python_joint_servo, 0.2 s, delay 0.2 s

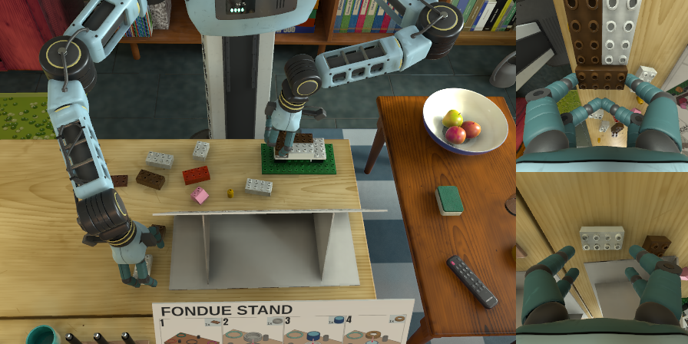R joints 79 47 -93 58 101 -70 -155, 584 -341 50, 6 20 -98, -96 28 0, 73, tips 18 -44 132, 19 45 131, -19 44 131, -19 -44 131. L joints 83 29 -99 118 -99 70 77, 342 -2 85, -4 -20 -98, 98 -21 0, 56, tips 19 35 130, 19 -37 131, -19 -6 124, -19 4 124. Torso joints 656. Base. Camera 1024 -238 1001, -54 16 -83, 23 97 4
right.servo_j([1.371, 0.814, -1.628, 1.010, 1.759, -1.229, -2.710])
right.gripper.move(0.073)
right.move_thumb(0.018, -0.044, 0.132)
right.move_index(0.019, 0.045, 0.131)
right.move_middle(-0.019, 0.044, 0.131)
right.move_ring(-0.019, -0.044, 0.131)
left.servo_j([1.443, 0.506, -1.722, 2.053, -1.727, 1.230, 1.349])
left.gripper.move(0.056)
left.move_thumb(0.019, 0.035, 0.130)
left.move_index(0.019, -0.037, 0.131)
left.move_middle(-0.019, -0.006, 0.124)
left.move_ring(-0.019, 0.004, 0.124)
torso.move(0.656)
base.move(0.000, 0.000, 0.000)

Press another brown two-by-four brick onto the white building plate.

right.gripper.move(0.072)
left.servo_j([1.431, 0.513, -1.730, 2.047, -1.738, 1.217, 1.341])
left.gripper.move(0.042)
left.move_thumb(0.019, -0.002, 0.117)
left.move_index(0.018, 0.018, 0.104)
left.move_middle(-0.019, 0.014, 0.112)
left.move_ring(-0.019, -0.014, 0.111)
